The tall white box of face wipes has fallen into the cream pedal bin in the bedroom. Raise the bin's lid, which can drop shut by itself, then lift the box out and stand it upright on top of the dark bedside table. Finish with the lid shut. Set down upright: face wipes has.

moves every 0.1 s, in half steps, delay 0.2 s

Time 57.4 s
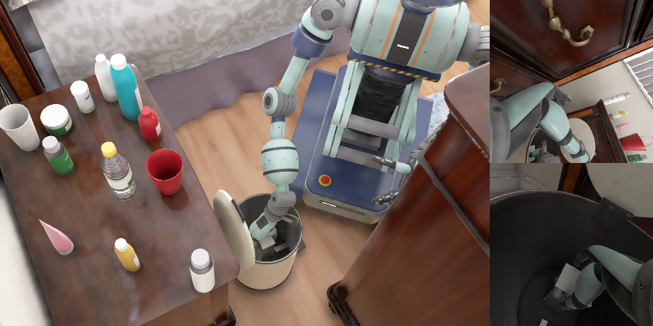C561 R525941416518598493411513456045t516517624i521576626m504577625r487577622e533867511 L600841424400493497499475597096t515512623i521394624m504394625r487393622e706874497

R500386500e469482497
R500384500e469478491
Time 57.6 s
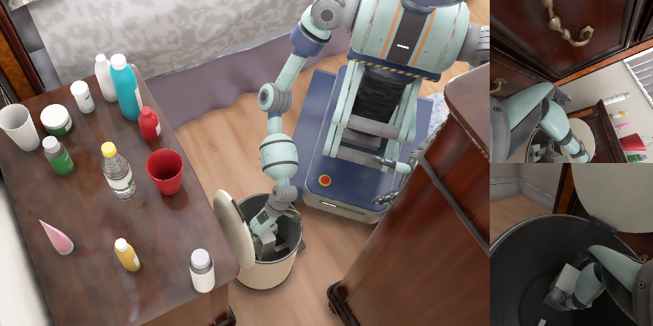C561 R525929416518598493411513456045t516517624i520576625m504577625r487576622e530866514 L600841424400493497499475597096t515512623i521394624m504394625r487393622e706874497

R500382500499500502500e475478487
R500384500499500504500e481480482
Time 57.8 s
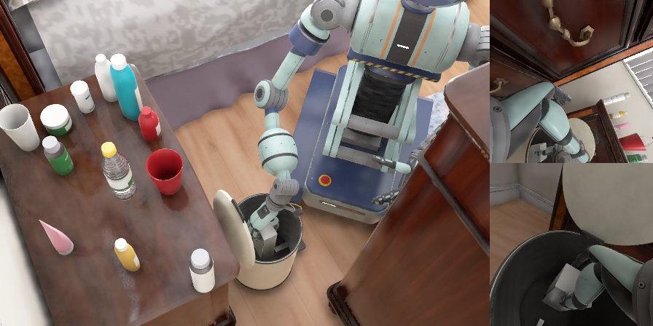C561 R525921416518598493411513456045t516517624i520576625m504577625r487576622e526864514 L600841424400493497499475597096t515512623i521394624m504394625r487393622e706874497

R500384500499500504500e481478476
R499384502
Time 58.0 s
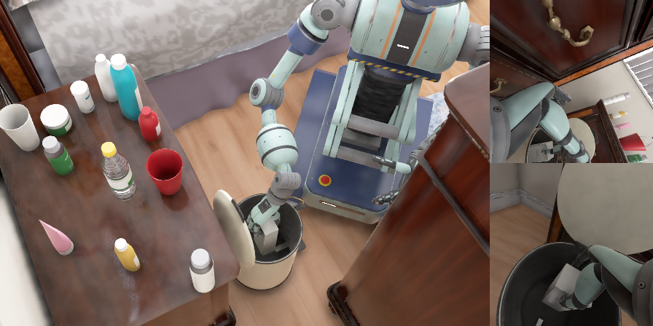C561 R525909416517598492411512456045t516517624i520576625m504577625r487576622e524862514 L600841424400493497499475597096t515512623i521394624m504394625r487393622e706874497

R500382500499500504500
R502384501
